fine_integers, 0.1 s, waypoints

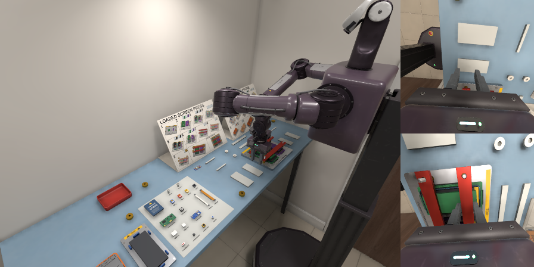R 417 -69 54, 0 0 -100, 100 0 0, 27. L 330 101 91, 0 0 -100, 100 0 0, 34. Base. Camera -82 920 774, 61 -61 -51, -71 -70 -1
41687,-6880,5391,22200,22215,22,2748,32967,10098,9070,22212,22206,-39,3449,0,0,0

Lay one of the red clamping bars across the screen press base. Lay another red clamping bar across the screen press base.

41835,-6903,5135,22202,22191,7,1834,32886,10212,9003,22261,22152,-39,3449,3,8,-3
